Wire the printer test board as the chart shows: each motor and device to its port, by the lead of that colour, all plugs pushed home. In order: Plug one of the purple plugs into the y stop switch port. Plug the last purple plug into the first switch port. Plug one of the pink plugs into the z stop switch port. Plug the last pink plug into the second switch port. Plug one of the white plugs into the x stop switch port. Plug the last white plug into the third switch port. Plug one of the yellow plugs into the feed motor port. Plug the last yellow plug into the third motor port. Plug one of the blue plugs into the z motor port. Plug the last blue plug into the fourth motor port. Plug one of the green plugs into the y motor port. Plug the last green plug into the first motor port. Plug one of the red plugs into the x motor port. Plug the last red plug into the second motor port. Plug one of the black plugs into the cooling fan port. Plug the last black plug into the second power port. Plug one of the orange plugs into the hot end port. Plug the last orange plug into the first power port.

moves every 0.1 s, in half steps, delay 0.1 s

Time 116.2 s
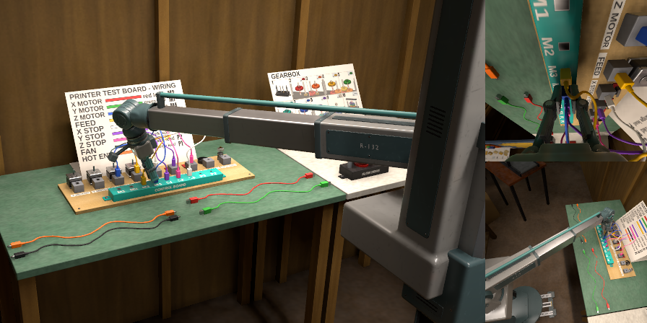C523 R434705692528595517449499586015e440648670

R502498501
hold
hold
hold
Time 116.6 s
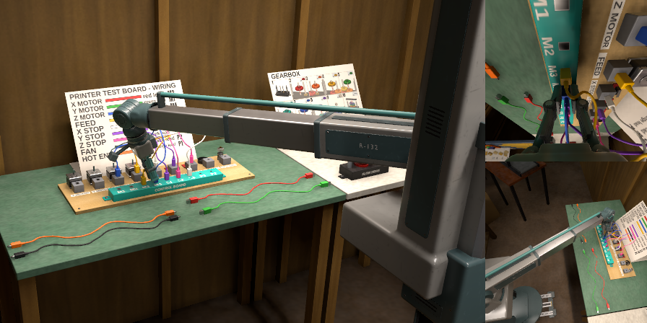C523 R434705692527595516449500586015e440648670

hold
R500498500500500500514
R500498500500500500508
hold
hold
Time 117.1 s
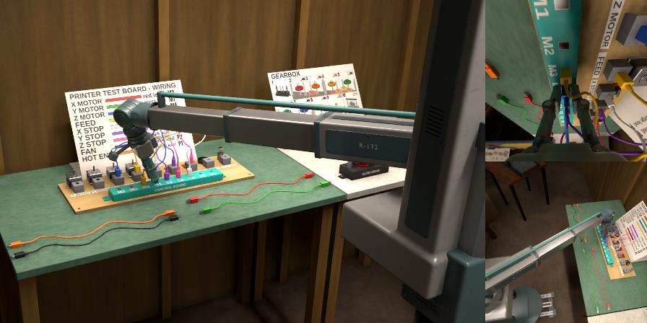C523 R435704692527595516449500586022e441647670

R497490498
R490468494
R490442475
R496422447
